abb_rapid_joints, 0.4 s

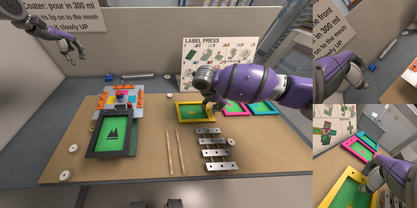R joints 107 48 -94 103 60 -110 144, 488 -286 40, -3 2 -100, -1 -100 -2, 37, tips 15 21 124, 23 73 125, 6 73 125, -10 41 65. L joints 141 52 -111 69 104 -53 -1, 660 338 230, 0 0 -100, -96 26 0, 38, tips 15 -20 125, 24 -74 125, 6 -74 126, -10 -41 66. Torso joints 387. Base. Head -3 50. Camera 177 -3 462, 65 -3 -76, -4 -100 0
T_ROB_R: MoveAbsJ [107.4,47.8,-94.0,102.7,60.4,-109.7,144.4], vmax, fine, tool0;
T_ROB_R: g_MoveTo 37.5;
T_ROB_R: Set_thumb [15.2,20.6,124.3];
T_ROB_R: Set_index [23.4,73.0,125.1];
T_ROB_R: Set_middle [6.5,73.2,125.4];
T_ROB_R: Set_ring [-9.9,41.1,64.7];
T_ROB_L: MoveAbsJ [140.6,52.3,-111.2,68.8,103.9,-53.4,-1.3], vmax, fine, tool0;
T_ROB_L: g_MoveTo 38.4;
T_ROB_L: Set_thumb [15.1,-20.3,124.7];
T_ROB_L: Set_index [24.2,-73.8,125.4];
T_ROB_L: Set_middle [6.4,-73.6,125.6];
T_ROB_L: Set_ring [-9.8,-40.5,66.1];
Set_torso [387.0];
Set_base [0.0,0.0,0.0];
Set_head [-2.5,49.7];

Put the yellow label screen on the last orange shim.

T_ROB_R: MoveAbsJ [111.7,53.9,-98.4,113.1,52.7,-101.9,127.5], vmax, fine, tool0;
T_ROB_R: g_MoveTo 39.3;
T_ROB_R: Set_thumb [15.4,20.2,124.3];
T_ROB_R: Set_index [23.6,74.0,125.1];
T_ROB_R: Set_middle [6.5,74.2,125.4];
T_ROB_R: Set_ring [-9.9,41.2,64.9];
T_ROB_L: MoveAbsJ [140.4,52.3,-111.3,68.8,103.9,-53.2,-1.3], vmax, fine, tool0;
T_ROB_L: g_MoveTo 38.5;
T_ROB_L: Set_thumb [15.3,-20.1,124.7];
T_ROB_L: Set_middle [6.4,-73.7,125.5];
T_ROB_L: Set_ring [-9.8,-40.5,66.2];
Set_torso [388.3];
Set_base [-0.1,-0.2,0.0];
